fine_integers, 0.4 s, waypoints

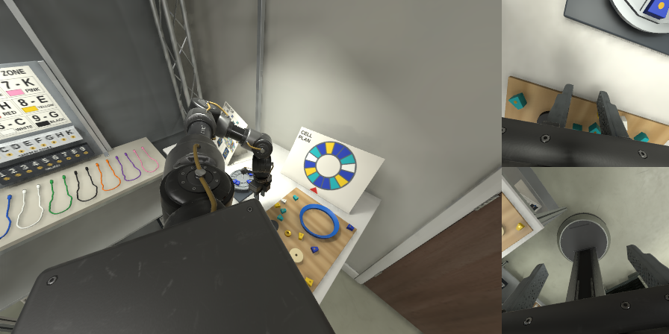R 304 -88 332, 0 0 -100, 0 -100 0, 110. L 323 534 81, 0 0 -100, 90 43 0, 34. Base. Head 67 41. Camera 83 78 719, 29 69 -66, 92 -39 0
30396,-8788,33196,31411,-22,0,11000,32318,53380,8066,16806,26533,-11,3418,0,0,0,11697,7181

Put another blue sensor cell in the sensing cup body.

30393,-8820,33191,31419,-16,9,11000,38831,37261,7117,21131,23254,24,3418,-8,1,5,11705,7178
